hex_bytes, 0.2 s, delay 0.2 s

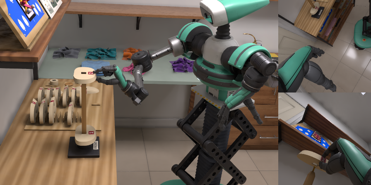R -149 542 1364, -99 -1 -12, 1 -100 1, 5, tips 15 31 124, 16 57 126, 7 45 62, -10 42 56, -22 42 51. L 374 548 1015, 33 93 -13, 86 -36 -36, 96, tips 15 12 123, 21 -106 124, 4 -106 125, -13 -107 122, -28 -104 102. Base. Camera 910, 2 41 91, 100 -6 0

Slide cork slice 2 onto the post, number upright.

802734800800800800FFF800800800800800800800800800800800800800800800800800800800800800000800800800800800800800800800800800800800800800800800800
